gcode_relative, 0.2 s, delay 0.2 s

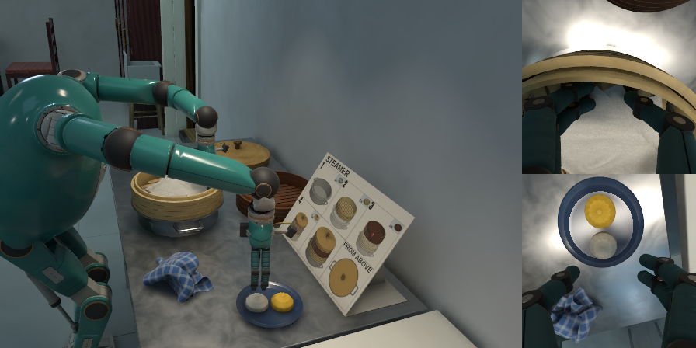R 459 -654 121, 0 -1 -100, -28 -96 0, 72, tips 0 -45 145, 12 44 146, -12 44 147. L 462 -146 113, 0 0 -100, 17 -98 0, 35, tips 0 27 145, 12 -26 146, -12 -24 145. Base. Camera 135 -1424 764, 35 84 -42, 93 -36 6

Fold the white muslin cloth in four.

T1 G91 G1 X0.0 Y0.0 Z0.0 A0.0 B0.0 C0.0 S72.4
T2 G91 G1 X0.0 Y0.0 Z0.0 A0.0 B0.0 C0.0 S27.1
T2 M100 (thumb) 0.0 -2.2 0.0
T2 M100 (index) 0.0 2.2 -0.1
T2 M100 (middle) 0.0 2.8 -1.0
